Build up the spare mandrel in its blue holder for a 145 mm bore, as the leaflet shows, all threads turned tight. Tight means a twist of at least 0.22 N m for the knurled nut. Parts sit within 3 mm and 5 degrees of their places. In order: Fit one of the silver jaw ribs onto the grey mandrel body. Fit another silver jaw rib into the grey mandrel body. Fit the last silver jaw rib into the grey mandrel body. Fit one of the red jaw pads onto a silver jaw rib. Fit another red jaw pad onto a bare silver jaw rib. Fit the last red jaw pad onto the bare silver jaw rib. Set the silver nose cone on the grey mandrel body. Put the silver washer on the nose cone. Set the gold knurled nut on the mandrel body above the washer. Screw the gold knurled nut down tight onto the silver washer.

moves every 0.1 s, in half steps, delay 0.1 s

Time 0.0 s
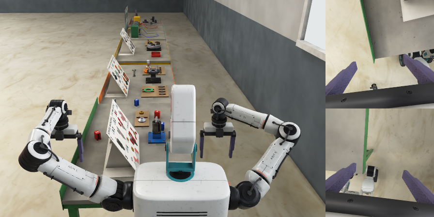C525 R564707551500600500600500501128e626653511 L390701533500600500600500501128e394644459

hold
R500496500 L500496500
R500484500e500484500 L500484500e500484500
R500470500e500468500 L500470500e500468500
R500458500e500460500 L500458500e500460500
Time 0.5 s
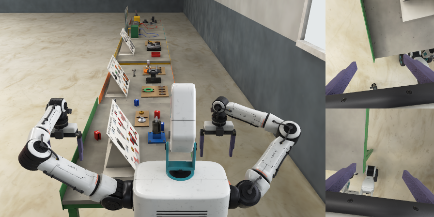C525 R564704551500600500600500501128e626651511 L390698533500600500600500501128e394642459

R500450500e497458499 L500450500e503458501
R500454500e497458499 L500454500e503458501
R500460500e500462500 L500460500e500460500
R500462500e501462502 L500462500e498462501
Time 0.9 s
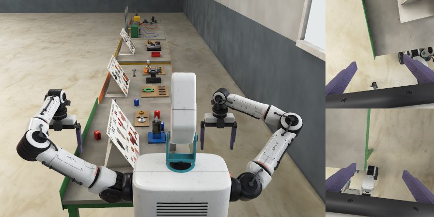C525 R564694551500600500600500501128e626642511 L390688533500600500600500501128e394633459

R500460500e500460500 L500460500e500460500
R500462500e500460500 L500462500e500460500
R500462500e500460500 L500462500e500460500
R500460500e500460500 L500462500e500460500
